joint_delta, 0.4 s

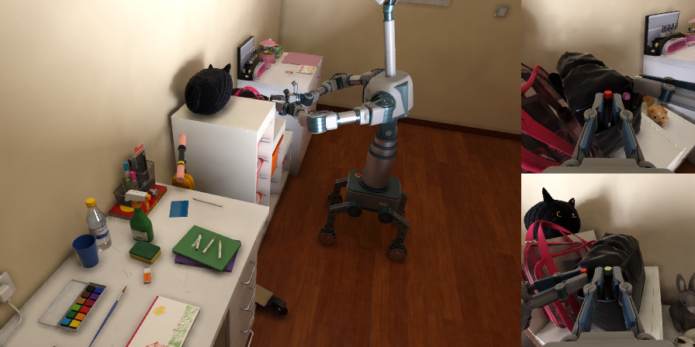R joints 79 37 -84 102 -37 -40 -63, 697 -45 109, 90 43 10, 45 -87 -22, 14. L joints 100 35 -104 103 -15 -40 -87, 700 30 103, 87 -48 -12, -49 -85 -21, 14. Torso joints 167. Base. Camera 210 2045 1053, 21 -79 -58, -96 -28 4

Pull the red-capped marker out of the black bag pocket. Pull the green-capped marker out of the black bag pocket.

R511507501509518500491495 L513499500503517500493494 B500500500
